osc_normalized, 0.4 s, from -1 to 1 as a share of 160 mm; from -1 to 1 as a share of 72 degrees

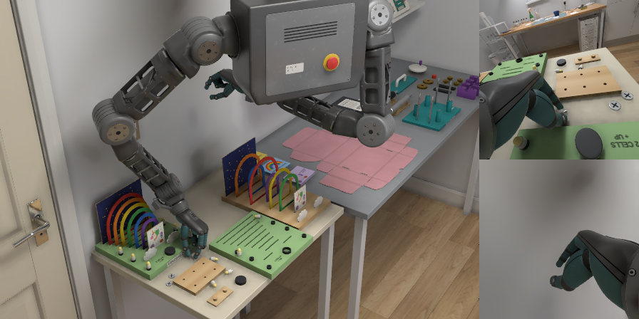R 377 131 403, 51 60 -61, 62 24 75, 11, tips 15 29 124, 15 65 126, 6 44 74, -10 40 66. L 50 318 16, -25 21 -95, 65 76 0, 2, tips 15 -34 125, 16 -58 126, 7 -44 71, -10 -40 63. Base. Camera -1454 685 1244, 82 -29 -50, -35 -94 -3

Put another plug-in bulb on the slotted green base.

[0.000, 0.000, 0.000, 0.000, 0.000, 0.000, 0.77, 0.000, 0.000, 0.000, 0.000, 0.000, 0.000, 0.000, 0.000, 0.000, 0.000, 0.000, 0.000, -0.040, -0.042, 0.225, -0.030, -0.069, 0.021, 1.00, 0.000, 0.000, 0.000, 0.000, 0.000, 0.000, 0.000, -0.001, -0.011, 0.000, -0.003, -0.008, 0.000, 0.000, 0.000]
